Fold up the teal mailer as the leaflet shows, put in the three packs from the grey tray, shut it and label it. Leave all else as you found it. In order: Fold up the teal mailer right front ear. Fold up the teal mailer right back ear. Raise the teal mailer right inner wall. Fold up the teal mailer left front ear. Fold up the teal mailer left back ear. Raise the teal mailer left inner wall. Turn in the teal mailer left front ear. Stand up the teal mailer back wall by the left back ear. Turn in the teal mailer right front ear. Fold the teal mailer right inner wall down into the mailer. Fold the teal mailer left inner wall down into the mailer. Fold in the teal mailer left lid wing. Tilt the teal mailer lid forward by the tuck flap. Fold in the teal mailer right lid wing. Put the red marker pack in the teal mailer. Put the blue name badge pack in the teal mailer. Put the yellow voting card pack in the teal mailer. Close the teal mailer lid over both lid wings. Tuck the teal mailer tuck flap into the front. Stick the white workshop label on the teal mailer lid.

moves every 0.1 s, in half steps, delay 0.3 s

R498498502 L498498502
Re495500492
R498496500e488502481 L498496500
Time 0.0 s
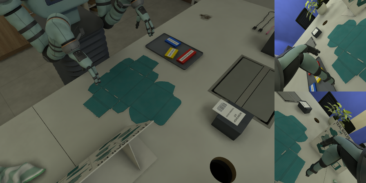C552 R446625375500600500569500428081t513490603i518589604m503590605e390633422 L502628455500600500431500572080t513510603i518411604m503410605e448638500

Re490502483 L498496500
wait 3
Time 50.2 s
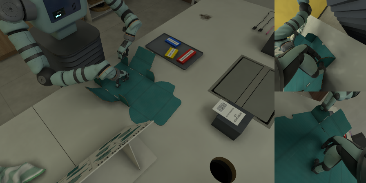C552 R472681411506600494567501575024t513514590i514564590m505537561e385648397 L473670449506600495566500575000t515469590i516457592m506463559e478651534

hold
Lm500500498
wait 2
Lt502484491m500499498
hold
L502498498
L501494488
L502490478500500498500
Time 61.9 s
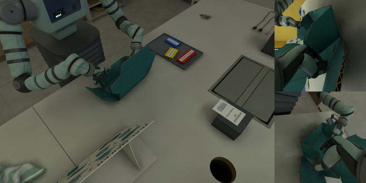C552 R447666402509599492567500574017t514518591i514559592m505537563e362647387 L493674429542583463567499574000t514470591i516458592m506462550e468657525

R500502500t500501500i500501500m499500500
Rm500500501
Rt500502500i500497500m501500500
Rt501505500i501495500
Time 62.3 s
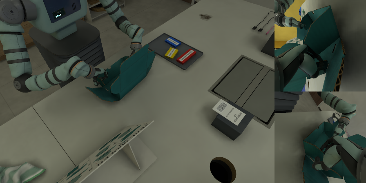C552 R446668403509599492567500574015t514520591i514558591m505537562e361648388 L493674429542582463567499574000t514470591i516458592m506462550e468657525

hold
Ri501495500
Rt500502500i500495500
Rt500502500i500495500
Rt500502500i500495500
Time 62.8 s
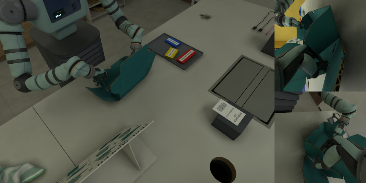C552 R446668403509599492567500574009t515524591i515554591m506537562e361648388 L493674429542583463567499574000t514470591i516458592m506462550e468657525

Rt500503500i501495500
Rt500503500i501495500
Rt500504500i501495500
Rt500504500
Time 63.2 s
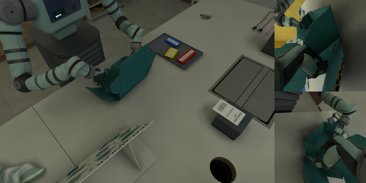C552 R446668403509599492567500574004t515526591i515549592m506537562e361648388 L493674429542583463567499574000t514470591i516458592m506462550e468657525

Rt500504500
Rt500503498i500497498
Rt501509494i501491494m500500498
Rt502514490i503487489m500500497
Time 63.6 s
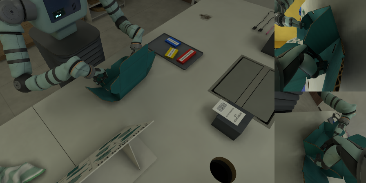C552 R446668403509599492567500574000t515530591i516543592m506537562e361648388 L493674429542583463567499574000t514470591i516458592m506462550e468657525

Rt502515490i503486489 Lt506482488i503513489m500500503
Rt502516490i503485488m500500497
hold
Rm500500497
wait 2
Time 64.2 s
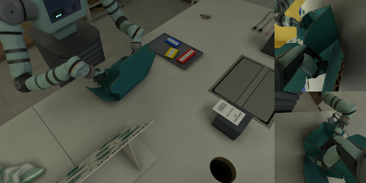C552 R447668403509599492567500574000t515531590i516542591m506537558e361648388 L493675429542583463567499574000t515470591i516458592m506462550e468657525

Rm500500497
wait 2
Rm500501498
hold
R502498500
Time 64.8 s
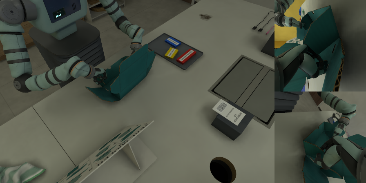C552 R446668403509599492567500574000t515531590i516542591m506537553e361648388 L493675428542583463567499574000t515470591i516458592m506462550e468657525

R512500499e513504507
R522504496498500498500
R525508490
R525512484498500496500
R522518480496500496500
R520524480496500496500
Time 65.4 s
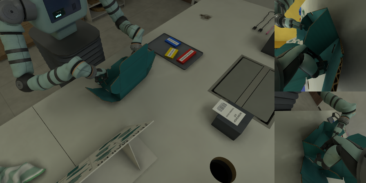C552 R450668402510599491567500575000t514531590i516542591m506538553e365649389 L493675428542583463567499574000t515470591i516458592m506462550e468657525

R517526485496502496500
R511528491496502496500
R506522495
R500518498
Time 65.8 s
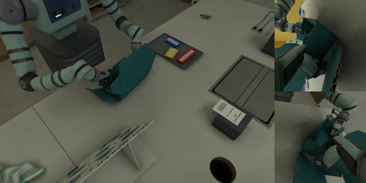C552 R454671398511599490566500575000t517530590i516542591m505538552e368649390 L493675428542583463567499574000t516470591i516458592m506462550e468657525

hold
hold
R500518500
R502522498 L500506498500500502500
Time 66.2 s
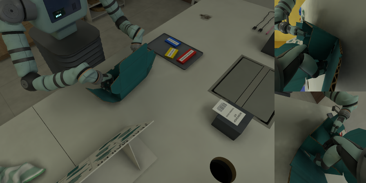C552 R456672397512599490567500575000t517530590i516542591m505538551e368649390 L493675428542583463567499574000t516470591i516458592m506462550e468657525

R502524496 L500506498494496495500e476510502
R502526498 L500508500487494487500
R502520498 L498506502482498481500
R500514498 L498502502480500478500
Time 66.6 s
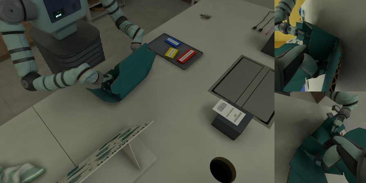C552 R456673396511599490567500575000t517530590i516542591m505538550e369649390 L493675428543582462567499574000t516470591i516458592m506462550e466658525

L498502502480500476500
L498500502480498476500
R498508502 L498502502482500479500
L498506502486500483500e475506516
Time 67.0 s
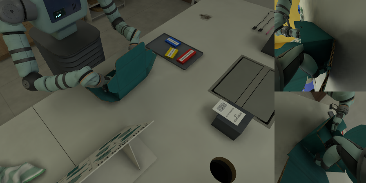C552 R457676395511599489567500574000t518530591i516541591m505538550e369649391 L494676428554571454565500576000t516469591i516458592m506462552e460660529

L498508504491500489500t500484490i503515488
hold
hold
Rt499514492i502489492m500500502 L498512504
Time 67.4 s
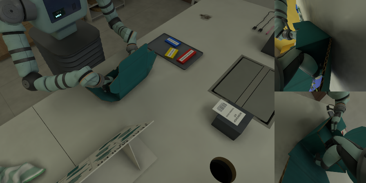C552 R457676395512599489567500574000t518530591i516541591m505538550e369649391 L494674428563557448565499576000t517469590i516458592m506462553e454661532

Rt500505498i501496498m500500501
Rt500499500i500501500 L498512504
Rt500498500 L498512504491502493500
Rt500498500i499503501
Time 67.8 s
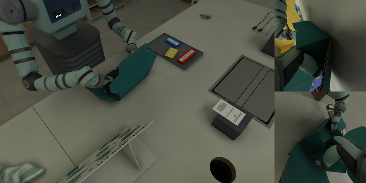C552 R457676395512599489567500574000t518530591i517541591m505539550e369649391 L494674428563558448564499576000t517469590i516458592m506462553e454661532

Rt500498500i499503501m500500501
Rt499495501i499509501m500500502
R498502502t496491500i498512500m501499507
R498494502m501498513
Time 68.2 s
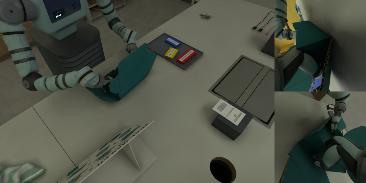C552 R457676395512599489567500574002t518526591i516543591m505538549e369650392 L493675428562559448564499576000t517469590i516458592m506462553e454661532

R498482502t497496499m501498513e502500500
R498464502t499501499m500501514
R500448502t500504500m500502510
R500438498t500505500m500501502
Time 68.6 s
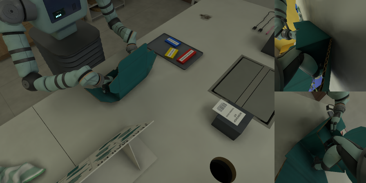C552 R457674395513599488567500574014t515518591i515555591m506536558e369649391 L493675428562559448564499576000t517469590i516458592m506462553e454661532

R497434492
R492428481t500502500m500499496
R485426467504500498500e497466464
R469442446513500487500e468484479
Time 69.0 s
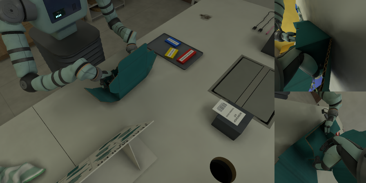C552 R457664395513598488567500574011t515522591i514555591m506537566e370646387 L493674428562559448564499576000t517469591i516458592m506462553e454661532

R452462430520500478500e441502491
R443476423524502476500e436508500
R443482423524502476500e444506503
R450486428522502478500 L500512504
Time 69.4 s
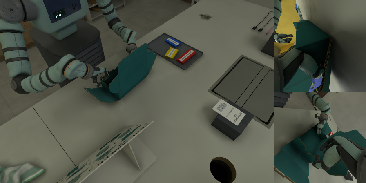C552 R450649383522598497566488574009t515524591i514555591m506536563e363640380 L493674428562558448564499576000t517469591i516458592m506462553e454661532

R457488440519502482500
R468492459513500487500
R482494475507500491500
R493496491
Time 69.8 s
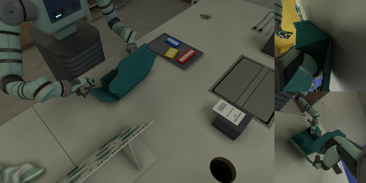C552 R439646368538592513563464569009t515524591i514555591m506536563e353641380 L493674428562558448565499576000t517469591i516458592m506462553e454661532

hold
R502498502
hold
hold
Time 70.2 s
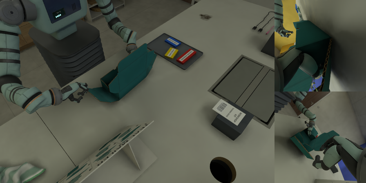C552 R436645364542589516562459567009t515524591i514555591m506536563e351640380 L493674428562558448565499576000t517469591i516458592m506462553e454661532

Rt500497503i499504505m499500503
Rt500489511i500514512m499502517
Rt500477514i500526513m498519535
Rt500473510i502528507m498547538
Rt499477503i504518501m499546525
Rt498487499i504508499m500535508
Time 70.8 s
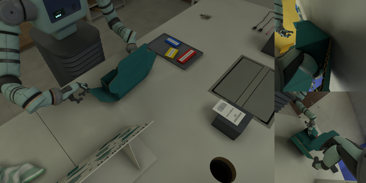C552 R436645364542589516562459567029t515513601i514570604m504538581e351640380 L493674428562558448565499576000t517469591i516458592m506462553e454661532

Rt498494498m500517499
Rt499497499m500507499
R500500502502500500500t500503501i500497501m500498500
R498506498504500498500t500509501i500492501m500490500
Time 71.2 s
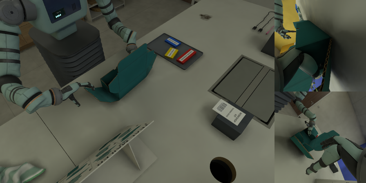C552 R436645364542589516562459567081t513491604i518589604m503587606e351640380 L493674428562558448565499576000t517469591i516458592m506462553e454661532

R494518495504500496500t500514501i500488501m500488500
R491538489507502491500t500512500m500488500
R493556485511502489500t500510499m500488500
R504564496507502493500t500504500i500494499m500495500e519528529
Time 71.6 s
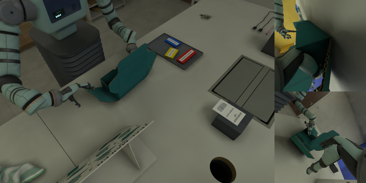C552 R436647364543589517561457567073t513496605i518582606m503582605e351641380 L493674428562558448565499576000t517469591i516458592m506462553e454661532

R517562509t500506500i500492499m500495500
R519542512t500506500i500500499m500499500
R517522513500500500500t500515498i500497500m500495499
R520496520505500492500t500499500i500499500m501500500
